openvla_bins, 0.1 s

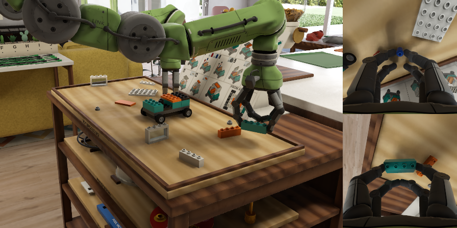R 218 21 938, 0 94 34, -85 -18 49, 57, tips 18 -35 146, 18 37 146, -18 5 137, -18 -5 137. L -4 -71 1295, -1 94 33, -5 -34 94, 13, tips 18 14 147, 18 -15 147, -18 -14 147, -18 17 146. Base. Camera 404, 1 -94 -34

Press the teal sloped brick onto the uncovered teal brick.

112 122 135 128 95 116 84 128 130 127 128 126 127 128 128 128 128 128 128 128 128 128 128 128 128 24 128 129 128 128 126 128 128 129 128 128 127 128 128 128 128
